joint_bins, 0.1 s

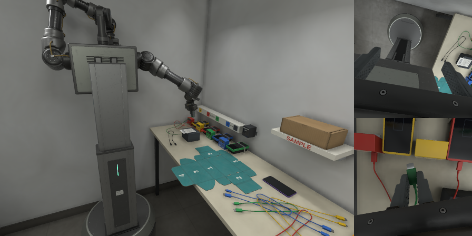R joints -43 49 46 96 -70 -42 126, 187 -717 148, 10 -31 -95, -95 -32 0, 15. L joints 162 -3 -103 112 -31 57 -130, 259 -59 639, 0 0 -100, 0 -100 0, 110. Torso joints 913. Base. Camera -1176 73 653, 86 -40 -32, -41 -91 3

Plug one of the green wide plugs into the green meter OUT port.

127 128 129 127 129 130 125 0 128 128 128 128 128 128 128 255 128 128 128 128
